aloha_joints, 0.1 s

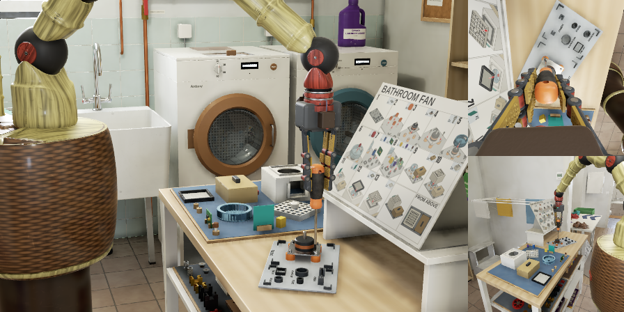R joints 58 38 25 66 0 50 49, 410 -601 201, 0 -1 -100, -96 29 -1, 31. Torso joints 396. Base. Camera -640 -1631 616, 60 76 -24, 78 -62 0
[1.009, 0.658, 0.439, 1.153, 0.000, 0.878, 0.855, 0.23, 0.396, 0.000, 0.000, 0.000]

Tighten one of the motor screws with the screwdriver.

[1.012, 0.666, 0.435, 1.143, 0.005, 0.888, 0.347, 0.16, 0.396, 0.000, 0.000, 0.000]
